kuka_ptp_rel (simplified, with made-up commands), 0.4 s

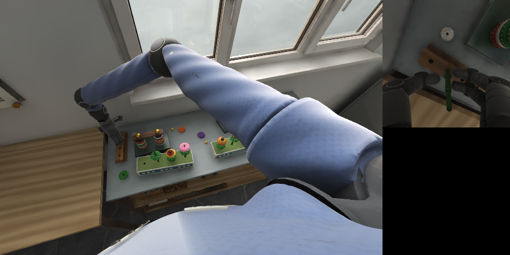R joints 82 -14 -120 63 -62 5 -35, 732 288 805, 0 0 -100, -91 -43 0, 23, tips 0 -24 158, 15 22 160, -15 22 160. Torso joints 849. Base. Head -15 55. Camera 128 -19 1654, 55 -15 -82, -26 -97 0

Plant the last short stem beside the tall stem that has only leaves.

PTP_REL {A1 -0.55, A2 -0.20, A3 -0.32, A4 -0.57, A5 0.32, A6 -0.15, A7 -0.23}
GRIP(23.2)
